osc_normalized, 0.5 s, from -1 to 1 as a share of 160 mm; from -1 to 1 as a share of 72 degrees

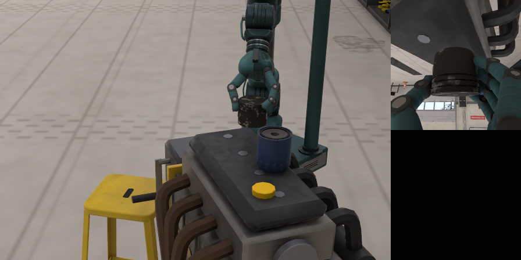R 539 409 1221, 51 40 -77, -62 79 0, 66, tips 0 -44 144, 35 34 146, 12 41 147, -12 39 147, -35 31 146. Camera 1616 1356 1803, -62 -67 -41, -73 68 0

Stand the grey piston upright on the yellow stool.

[0.000, -0.022, 0.007, 0.000, 0.000, 0.000, 0.19, 0.000, -0.055, 0.013, 0.000, 0.021, 0.007, 0.000, 0.010, 0.006, 0.000, 0.009, 0.006, 0.000, 0.012, 0.001]
